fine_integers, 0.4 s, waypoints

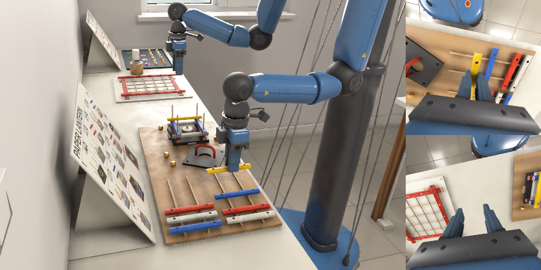R 451 -343 169, 1 0 -100, 0 100 0, 45. L 419 254 86, 0 1 -100, -1 100 1, 15. Base. Camera 721 1027 611, -24 -85 -47, -97 25 3
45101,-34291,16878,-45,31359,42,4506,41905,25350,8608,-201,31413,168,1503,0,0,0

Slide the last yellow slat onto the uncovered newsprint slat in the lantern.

45121,-34256,16895,-46,31359,48,4506,44128,11416,12073,-205,31412,46,917,11,-10,-1
